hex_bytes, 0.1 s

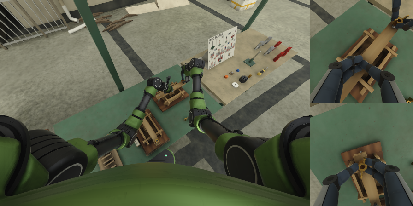R 245 720 603, 2 100 -1, 36 -2 -93, 11, tips 0 -14 145, 12 14 146, -12 14 147. L 105 726 513, 19 84 50, 93 0 -36, 0, tips 0 4 145, 12 -6 146, -12 -3 145. Base. Head 0 62. Camera 875, 0 88 47, 100 0 0

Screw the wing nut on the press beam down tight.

807803816800800800FFF800800800800800800800800800800800800800800800FFF800800800800800800800800800800800800800800
